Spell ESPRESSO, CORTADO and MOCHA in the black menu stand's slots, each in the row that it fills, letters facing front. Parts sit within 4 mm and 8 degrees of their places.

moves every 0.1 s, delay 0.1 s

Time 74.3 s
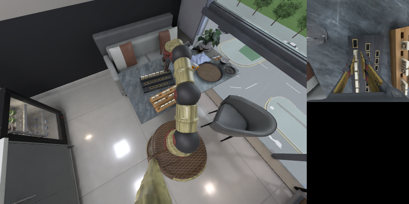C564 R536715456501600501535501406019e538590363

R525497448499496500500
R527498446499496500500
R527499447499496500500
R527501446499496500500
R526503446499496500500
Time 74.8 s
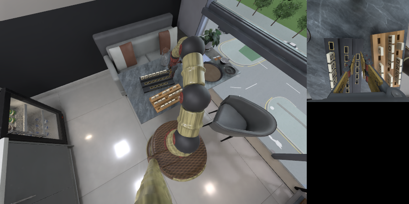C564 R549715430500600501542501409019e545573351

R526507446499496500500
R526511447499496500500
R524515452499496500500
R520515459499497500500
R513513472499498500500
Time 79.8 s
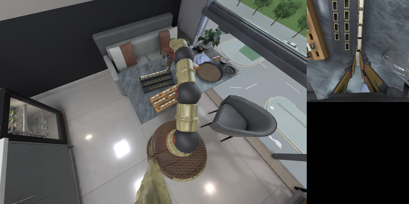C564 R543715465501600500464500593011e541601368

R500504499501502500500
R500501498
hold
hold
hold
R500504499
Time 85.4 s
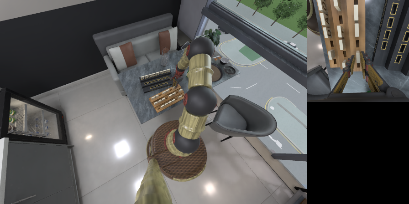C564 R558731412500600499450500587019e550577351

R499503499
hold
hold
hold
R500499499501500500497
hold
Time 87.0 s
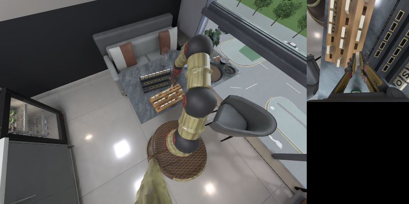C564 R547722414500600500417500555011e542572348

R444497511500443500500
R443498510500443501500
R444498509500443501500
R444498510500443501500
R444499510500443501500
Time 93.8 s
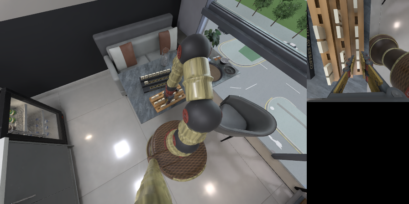C564 R533730365500600500549500413019e535562333

hold
R501499499
hold
R500501499
R500508499
R500517499
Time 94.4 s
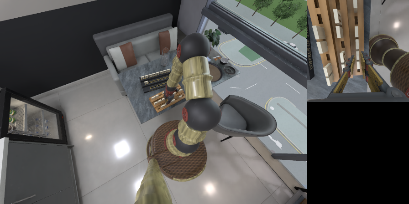C564 R533731365500600500549500413019e535563334

R500522499
R500522500500499500490
R500516500
R500509499
hold
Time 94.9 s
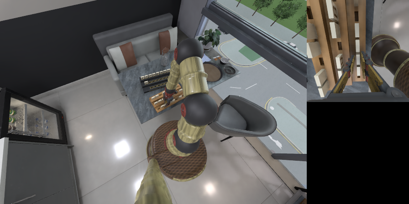C564 R533741365501600500550499413017e535571340

R500499499
hold
hold
R500499499500501500497
hold
hold
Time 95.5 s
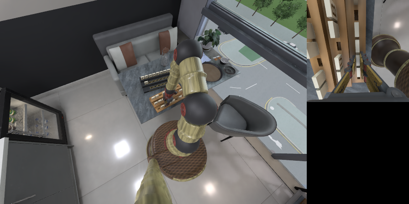C564 R533742365501600500549500413011e535571341

R501496499
R501492499
R500482500
R499473501500503500500
R495463507500514500500
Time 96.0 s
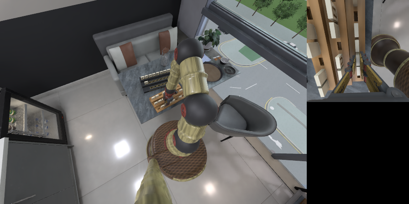C564 R533737365501600500549500413011e535566336

R490459515500527500500
R483457526500541500500
R478458535500551500500
R474463540500556501500
R473470542500556501500
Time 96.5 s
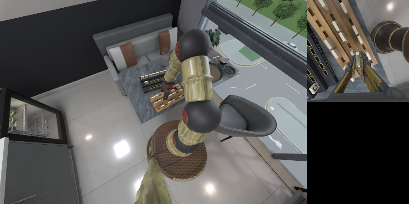C564 R526717377501600500487500401011e531555329

R473481541500556500500
R473490542500556500500
R474497541500557500500
R474498541501557501500
R474498541501556500500
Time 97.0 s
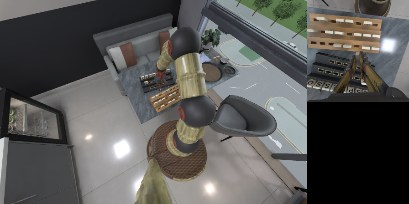C564 R512710398501600500409500458011e524560336

R473499540501556500500
R473502540501557500500
R474506540502557501500
R475511539501556501500
R477515538501554501500
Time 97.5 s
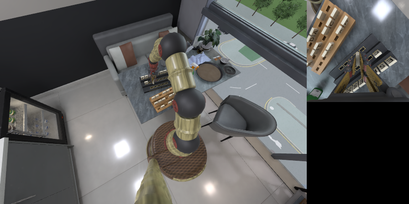C564 R498712419500600500416500554011e517572347

R481518530501547500500
R487519520501537500500
R494516509501522501500
R499512503502510501500
R501506500
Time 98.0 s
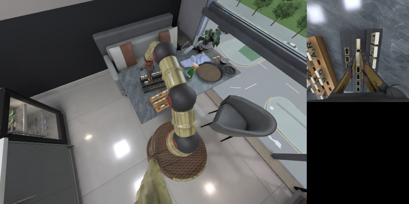C564 R490722431500600499465501594011e514584354

R502503498
hold
hold
hold
hold
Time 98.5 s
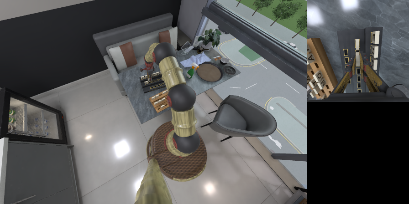C564 R490723431500600501466499594011e513584355

R500504499
R500510499
R501513499
R501510500
R501508499
R501507499
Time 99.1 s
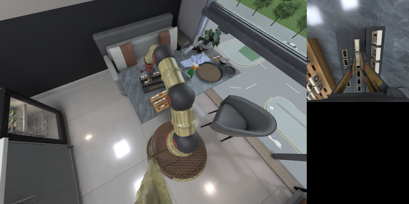C564 R490729431500600501466499594011e513589356

R501506499
R501504499
R501502499
hold
hold
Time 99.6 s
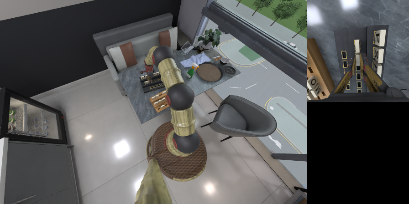C564 R490732431500600501466499594011e512590357

R501499499500500500508
hold
hold
hold
hold
hold
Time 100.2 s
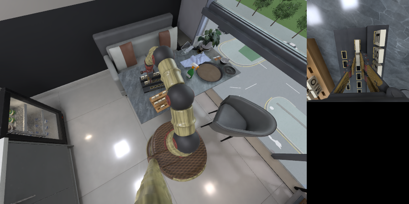C564 R490732431500600501466499594019e512590357

hold
hold
R501496500
R501492500
R501484499
R501476497
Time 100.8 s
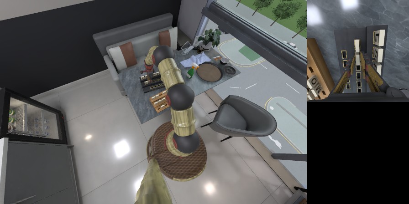C564 R490729431500600501466499594019e513588356

R502472491500499500500
R504473481499498500500
R506480469499497500500
R508488459500496500500
R509495453500496500500
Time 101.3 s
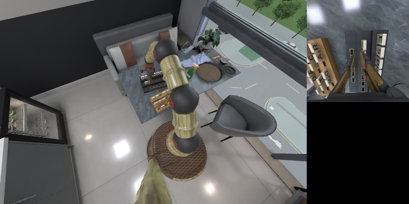C564 R492719419500600501462499593019e514575348

R510497451499496500500
R510498451499495500500
R510499451499495500500
R509499451499495500500
R509500451499496500500
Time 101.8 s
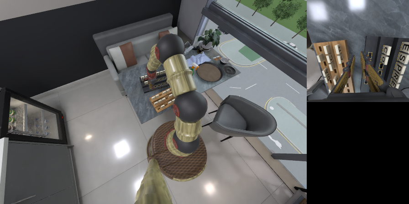C564 R496719395500600501455499589019e516564337

R509502456499496500500
R508503463499497499500
R506503476499498499500
R503502488
R502502495
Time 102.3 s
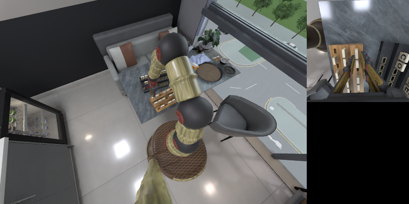C564 R499721379501600501451500587019e516560331

hold
R501499499
hold
hold
R501508499
R501517500
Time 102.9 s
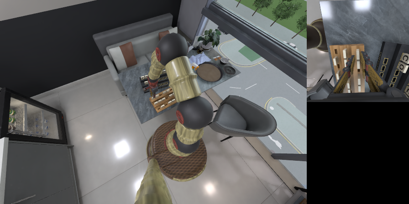C564 R499722379501600500451500587019e516561332

R501523499
R501521500500500501490
R502516499
R502509500
R501503499
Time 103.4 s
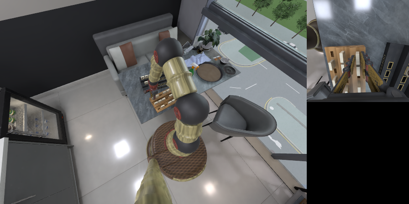C564 R500732379500600500451500587019e515568337

hold
hold
hold
hold
R501499499500500500497
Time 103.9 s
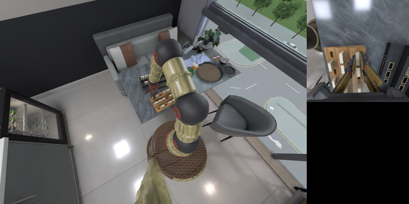C564 R499733379500600500451500587011e514569337

hold
hold
R501496500
R501493500
R501485500500499500500
R501477501500496500500
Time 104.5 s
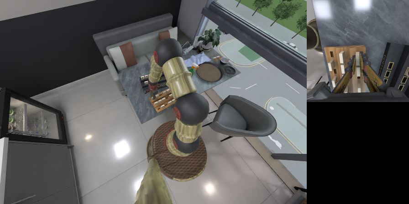C564 R499731379500600500451500587011e515567336

R501470507500485500500
R502469514500472500500
R502474525500458500500
R502481533500449500500
R501488539500444500500
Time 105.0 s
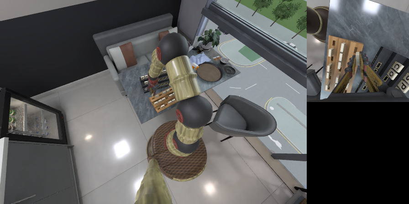C564 R500718387500600500417500556011e518561334

R502495540500443500500
R502498540500442500500
R502498539500442500500
R502497540501443500500
R502498540501443500500
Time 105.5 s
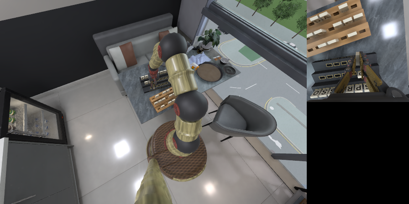C564 R500716407500600500409500458011e519568343

R502500540500443500500
R501501539500442500500
R501504538501442500500
R501506536501444501500
R502509528501452500500
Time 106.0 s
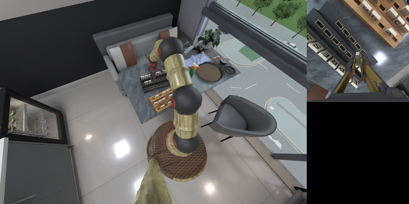C564 R500718427501600500488500401011e519579353

R502510520501463500500
R501510509501478500500
R501507503501490500500
R500503499
R500500499
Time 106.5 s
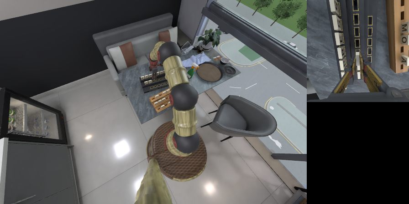C564 R501723435501600500534500406011e519585356

R500499499
R501499499
hold
hold
R501504499
R501510499
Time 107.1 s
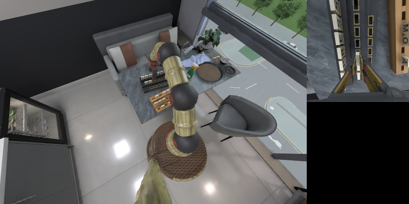C564 R501723435501600501534500406011e519586357

R501513499
R500511500
R500509499
R501507498
R501505499
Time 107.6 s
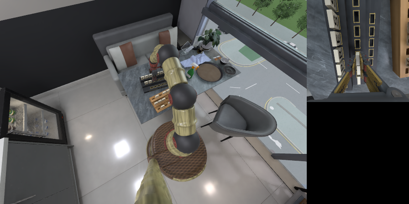C564 R501730435501600501534500406011e518590358

R501505499
hold
hold
R500499499500500500508
hold
hold
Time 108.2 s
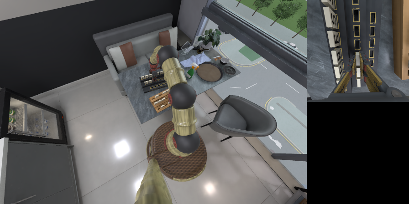C564 R501732435501600501534500406011e518591359

hold
hold
hold
hold
hold
hold
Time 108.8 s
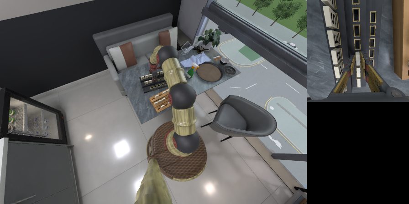C564 R501732435501600501534500406019e518591359

R501496500
R501492500
R501483499
R503475497
R508469491
R516469483500498501500
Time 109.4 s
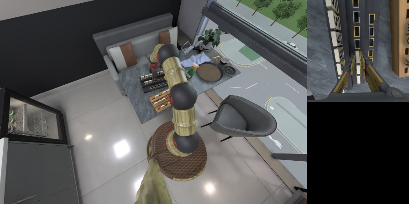C564 R501725434501600501534501406019e519584356

R526476472500497501500
R535486463499496500500
R541494458499496500500
R542497457499496500500
R542499456499496500500
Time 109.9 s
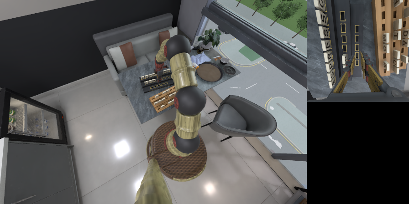C564 R517717418500600501540501408019e529569346

R542500456499495499500
R542503456499495499500
R541506456499495500500
R537510460499496500500
R531513467500497499500
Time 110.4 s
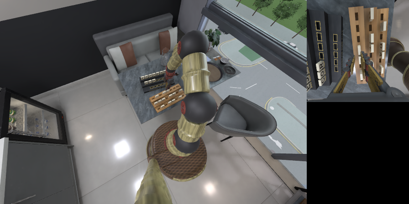C564 R538719396499600500547501412019e540562338

R520514478500498499500
R510512488
R503507494
R501503498
hold
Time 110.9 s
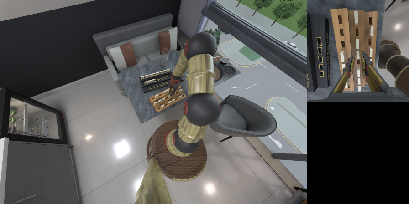C564 R546725388500600500549500413019e543564338

hold
hold
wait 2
R498498499
hold
hold
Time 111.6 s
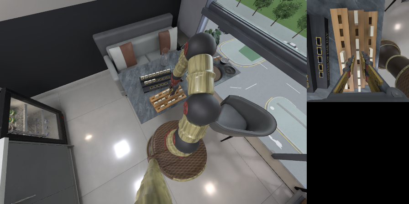C564 R545726388500600500549500413019e543564338

hold
R500508499
R500518499
R500524498
R500522499500500500490
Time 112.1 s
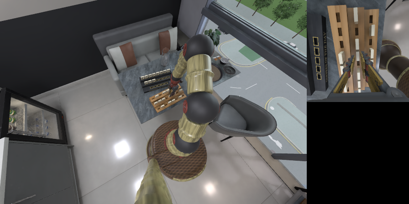C564 R545732388500600500549500413019e543569342

R500516499
R500509498
hold
R500499499
hold
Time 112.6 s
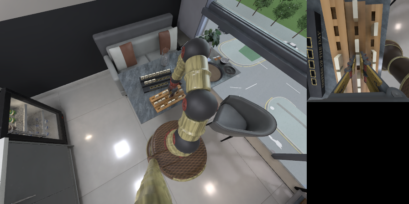C564 R545737388500600500549500413011e543573345

hold
R500499499500500500497
hold
hold
R500496499
R499492499
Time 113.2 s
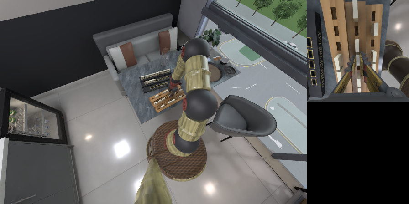C564 R545737388500600500549500413011e544573345

R499483500
R499474501500503500500
R496464505500514500500
R492461510500527500500
R486460519500541500500
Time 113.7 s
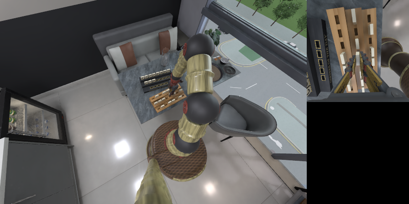C564 R544724391500600500532500405011e542564338

R482462526500551500500
R479470530500555500500
R478478531500556500500
R478488531500557501500
R478494531500557501500
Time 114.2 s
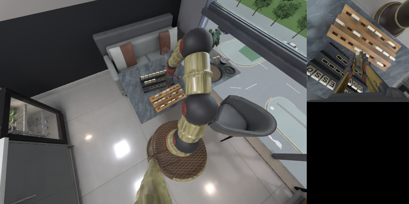C564 R533710406500600500441500419011e537561338

R479498531500556500500
R479499530500556500500
R479499530501557500500
R479500530501557500500
R478502531501556500500
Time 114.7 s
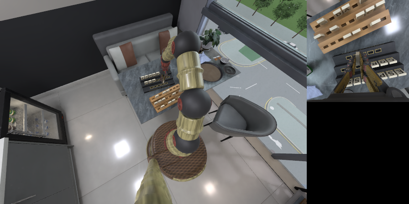C564 R522710422500600500400500507011e531568346

R479507530501556500500
R479512530501556500500
R481516528501555501500
R485517522501547501500
R489517514501537500500
